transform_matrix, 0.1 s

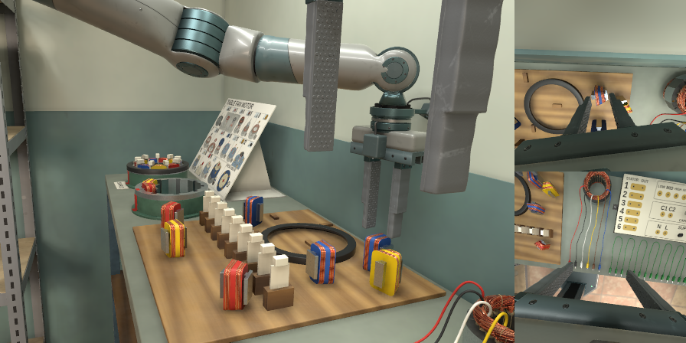R 467 -236 285, 0 0 -100, 0 -100 0, 128. L 743 81 93, 0 0 -100, 19 -98 0, 44. Base. Camera 286 -477 331, 36 91 -21, 93 -37 3
right matrix: 1.000 -0.001 -0.002 0.467 -0.001 -1.000 0.004 -0.236 -0.002 -0.004 -1.000 0.285; gripper: 0.128
left matrix: 0.982 0.188 -0.001 0.743 0.188 -0.982 -0.002 0.081 -0.001 0.002 -1.000 0.093; gripper: 0.044
base: 0.000 0.000 0.000

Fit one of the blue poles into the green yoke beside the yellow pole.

right matrix: 1.000 0.000 -0.001 0.467 0.000 -1.000 0.003 -0.235 -0.001 -0.003 -1.000 0.286
left matrix: 0.982 0.187 0.004 0.742 0.187 -0.982 0.000 0.081 0.004 0.001 -1.000 0.077
